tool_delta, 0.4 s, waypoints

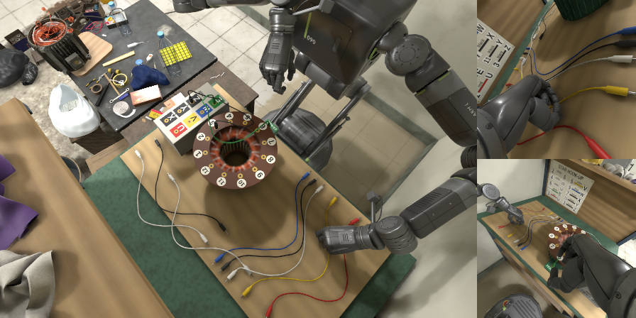R 122 558 439, 30 94 -16, -47 0 -88, 15, tips 17 26 107, 17 68 108, 6 44 74, -10 41 66, -22 39 59. L 266 821 54, 0 100 0, 100 0 4, 0, tips 18 -39 107, 19 -51 108, 6 -43 71, -10 -41 63, -21 -40 57. Base. Camera 832, -2 93 37, 100 2 0

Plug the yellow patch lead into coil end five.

R506505518500500500499t500499500i500500500m500500500r500500500l500500499 L500500489500500500500t502482488i503515488m500500495r500500496l500500497
